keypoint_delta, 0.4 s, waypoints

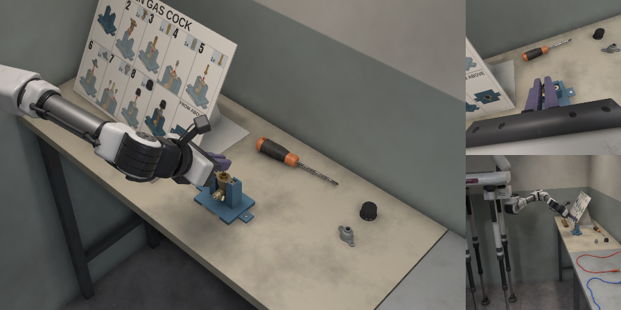R -27 904 921, 60 60 53, 66 1 -75, 7. Base. Camera 1025, 0 69 72, 100 1 0

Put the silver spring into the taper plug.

R499514501503500497497500504 B500500500
